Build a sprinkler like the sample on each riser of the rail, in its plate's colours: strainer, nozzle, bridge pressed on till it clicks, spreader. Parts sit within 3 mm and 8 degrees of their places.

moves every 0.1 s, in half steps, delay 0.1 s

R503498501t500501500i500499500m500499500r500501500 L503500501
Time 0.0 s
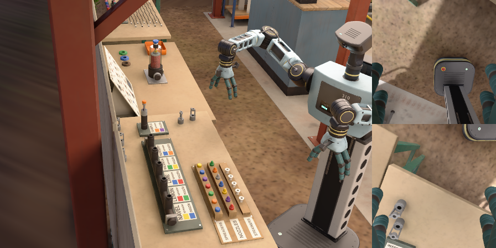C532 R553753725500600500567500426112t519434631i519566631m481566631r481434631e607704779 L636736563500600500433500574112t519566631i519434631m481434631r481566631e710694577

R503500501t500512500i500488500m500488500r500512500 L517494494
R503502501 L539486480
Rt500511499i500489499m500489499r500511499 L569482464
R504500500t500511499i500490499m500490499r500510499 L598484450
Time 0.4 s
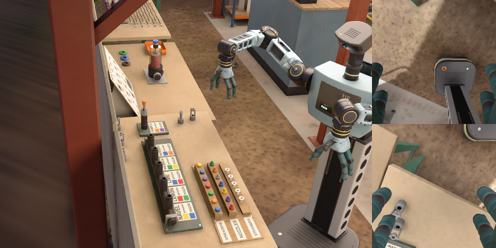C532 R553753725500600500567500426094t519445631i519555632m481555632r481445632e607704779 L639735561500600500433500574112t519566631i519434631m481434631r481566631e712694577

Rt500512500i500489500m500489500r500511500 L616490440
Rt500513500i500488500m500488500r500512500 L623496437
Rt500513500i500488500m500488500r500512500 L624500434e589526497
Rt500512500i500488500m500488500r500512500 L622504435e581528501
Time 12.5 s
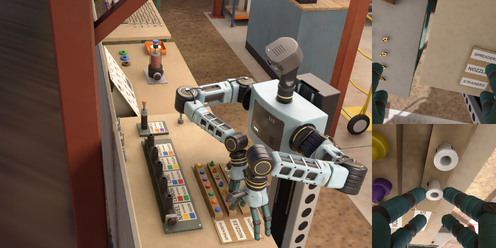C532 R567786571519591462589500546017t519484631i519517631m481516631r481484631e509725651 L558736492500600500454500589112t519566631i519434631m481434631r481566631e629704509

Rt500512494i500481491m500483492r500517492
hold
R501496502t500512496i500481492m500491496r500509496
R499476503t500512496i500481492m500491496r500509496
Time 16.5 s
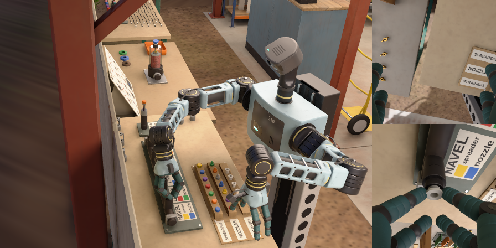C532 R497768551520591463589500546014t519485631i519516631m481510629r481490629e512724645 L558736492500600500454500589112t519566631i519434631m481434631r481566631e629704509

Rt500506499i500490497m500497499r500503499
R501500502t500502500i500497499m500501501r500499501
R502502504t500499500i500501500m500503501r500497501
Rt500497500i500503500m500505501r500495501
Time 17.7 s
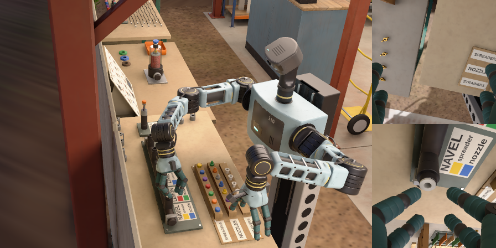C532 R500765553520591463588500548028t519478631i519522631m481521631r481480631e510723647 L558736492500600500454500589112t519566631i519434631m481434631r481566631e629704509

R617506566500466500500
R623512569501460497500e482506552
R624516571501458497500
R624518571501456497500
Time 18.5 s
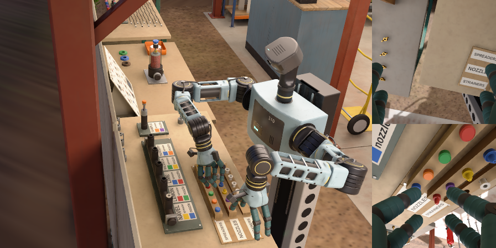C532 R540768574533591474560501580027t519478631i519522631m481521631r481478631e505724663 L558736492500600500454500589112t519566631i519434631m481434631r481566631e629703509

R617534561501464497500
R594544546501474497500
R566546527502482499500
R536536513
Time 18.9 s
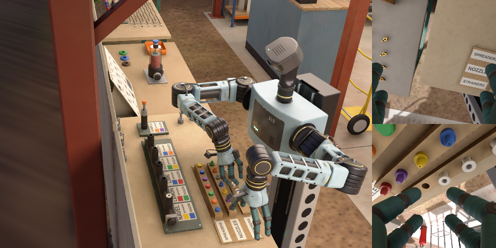C532 R559773584538591482542501591027t519478631i519522631m481521631r481478631e505727662 L558736492500600500454500589112t519566631i519434631m481434631r481566631e629703509

R516518505
R506506504
hold
hold
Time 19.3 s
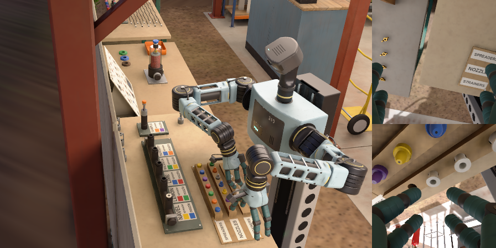C532 R564778585539591484539500592027t519478631i519522631m481521631r481478631e505729661 L558736492500600500454500589112t519566631i519434631m481434631r481566631e629703509

R508516498
R515534494
R515544494
R511540499
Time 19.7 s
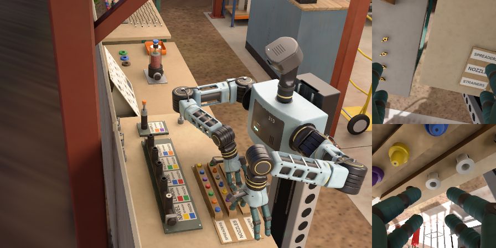C532 R565781584539591484539500592027t519478631i519522631m481521631r481478631e505731660 L558736492500600500454500589112t519566631i519434631m481434631r481566631e629703509

R505526502
hold
hold
Rt500505500i500495500m500495500r500505500
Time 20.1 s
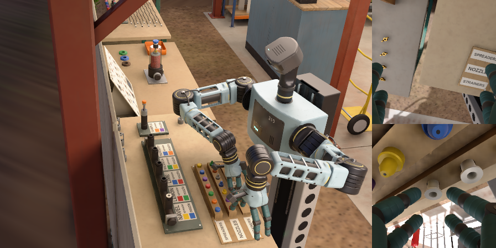C532 R566786584539591484539500592027t519478631i519522631m481521631r481478631e506733659 L558736492500600500454500589112t519566631i519434631m481434631r481566631e629703509

hold
Rt500505500i500495500m500495500r500505500
Rt500502500m500498500r500502500
Rt500505499i500493498m500493498r500506498
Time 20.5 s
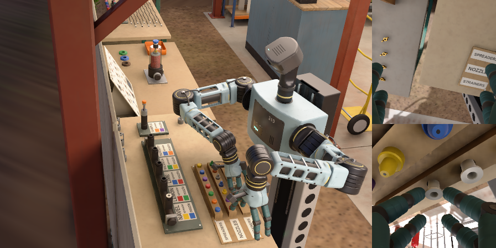C532 R566786584539591484539500592018t519483631i519517631m481516631r481483631e506733659 L558736492500600500454500589112t519566631i519434631m481434631r481566631e629703509

Rt500509497i500486495m500486495r500513495
Rt500513495i500481492m500481492r500519492
Rt500512495r500514494
R501494502t500513495i500481492r500510496
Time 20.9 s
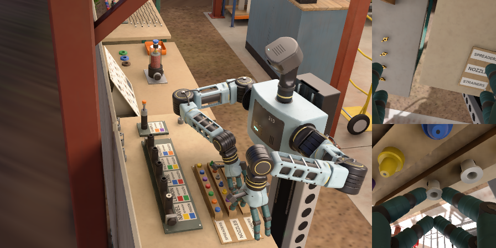C532 R566786584539591484539500592013t519486631i519515631m481505628r481494627e506733659 L558736492500600500454500589112t519566631i519434631m481434631r481566631e629703509

R499474503t500511495m500492496r500509496
R496450502t500511496i500482493r500508497
R473430500t500510496i500483493m500493497
R446422496r500507497
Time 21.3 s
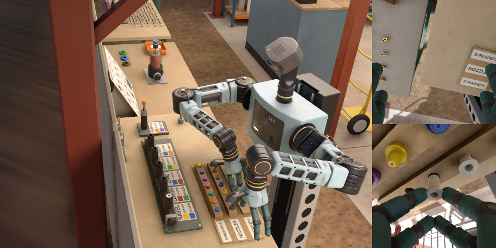C532 R566781584539591484539500592013t519486630i519515631m481505628r481494628e506732659 L558736492500600500454500589112t519566631i519434631m481434631r481566631e629703509

R414428495i500483493
R393440492t500509497i500484493m500494497r500506497
R381452492i500484494
R376458490t500508497i500485494m500495498r500505498
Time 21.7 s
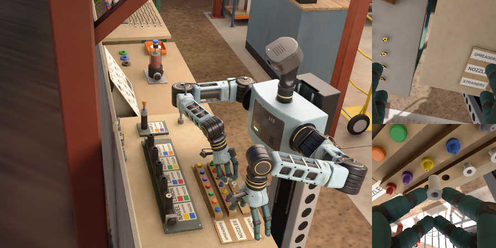C532 R551769583539591484539500592013t519486630i519515631m481506628r481494628e504727663 L558736492500600500454500589112t519566631i519434631m481434631r481566631e629703509

R374462491
R374464491i500486494m500496498r500504498
R372466492i500487495
R372470492t500507497r500503498
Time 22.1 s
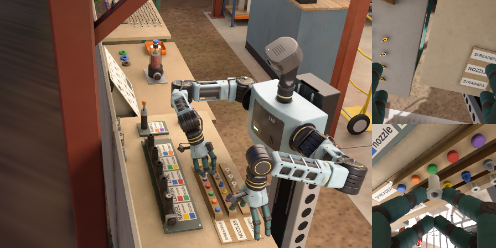C532 R530763581539591484538500592013t519486630i519515631m481506628r481493628e504725666 L558736492500600500454500589112t519566631i519434631m481434631r481566631e629703509

R371472490t500507498m500497499r500503499
R373476489m500496499
R377482489t500509497i500484493m500494497r500506497
R388492492i500485494r500506497
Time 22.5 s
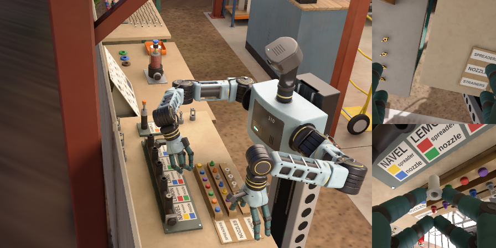C532 R508758579540590484538500592014t519486631i519515631m481506628r481493628e505722662 L558736492500600500454500589112t519566631i519434631m481434631r481566631e629704509

R417508496t500508497i500487495m500496498r500504498
R447520498t500507498i500488496m500498499r500503499
R476522501i500489496r500502499
Rm500498499
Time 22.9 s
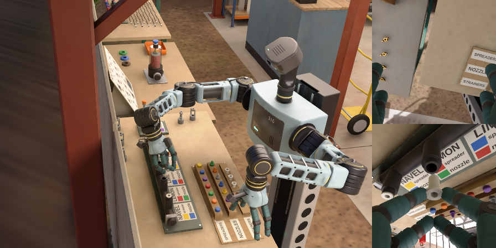C532 R494759578540590484538500592014t519485631i519515631m481506628r481493628e507721654 L558736492500600500454500589112t519566631i519434631m481434631r481566631e629704509

Rt500506498m500499500r500501500
Ri500491497
Rt500505498i500492497m500501500r500499500
Rt500504499i500493498
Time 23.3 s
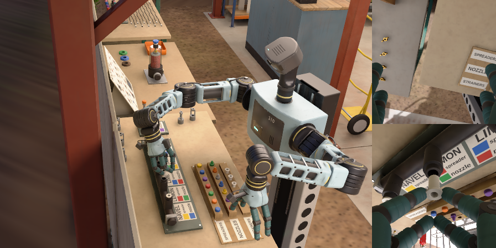C532 R493760578539591484539500592014t519485631i519515631m481507629r481492629e507721654 L558736492500600500454500589112t519566631i519434631m481434631r481566631e629704509

R503498501m500502501r500498501
R504500498t500505498i500492497m500499500r500501500
R504506500i500491497
R503512501
R502516504i500492497m500500499r500500499
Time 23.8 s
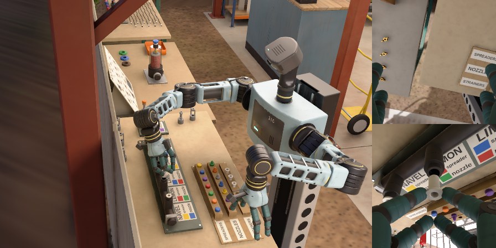C532 R493760577539591484539500592014t519485631i519516631m481507629r481492629e508722653 L558736492500600500454500589112t519566631i519434631m481434631r481566631e629704509

R502516504i500491497
R502520504i500490496m500499499r500501499
R502524504t500508497i500487495m500495498r500505498
R502524504t500510497i500483493m500492497r500508497
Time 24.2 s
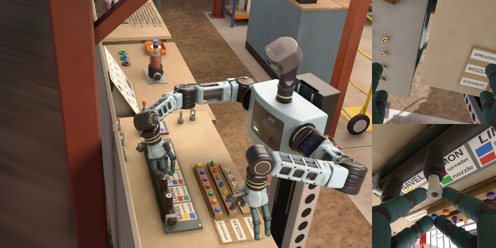C532 R493763577539591484539500592014t519485631i519516631m481507628r481492628e507723654 L558736492500600500454500589112t519566631i519434631m481434631r481566631e629703509

R502522504t500511496i500482492m500491496r500509496
R502514504t500510496m500493497r500508497
Rt500509497i500485494m500495498r500505498
Rt500507498i500487495m500496499r500503499
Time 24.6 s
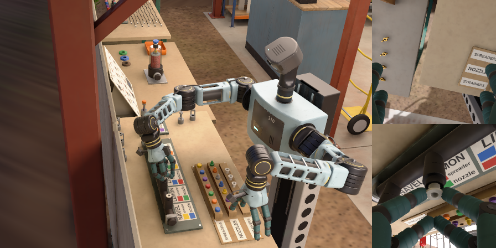C532 R493767577539591484539500592013t519486631i519515631m481506628r481494628e507725654 L558736492500600500454500589112t519566631i519434631m481434631r481566631e629704509

Ri500488496m500498499r500502499
Rt500506498i500490497m500499500r500501500
Rt500504499i500493498m500499500r500501500
R502500504t500501500i500497499m500499500r500501500
